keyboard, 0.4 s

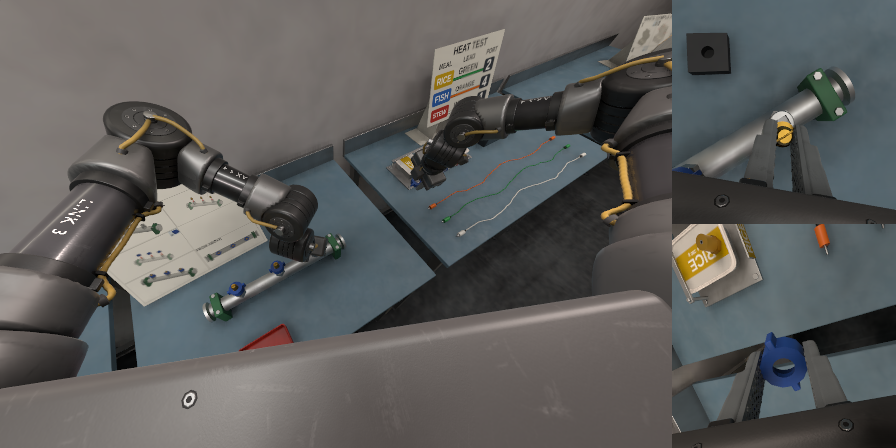R 271 551 530, 1 93 38, 37 35 -86, 35. L -71 591 311, 8 90 43, 98 1 -20, 14. Base. Head -8 57. Camera 734, 0 84 55, 100 0 0

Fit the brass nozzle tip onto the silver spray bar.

R> x10 L> d2 f16 w7 x14
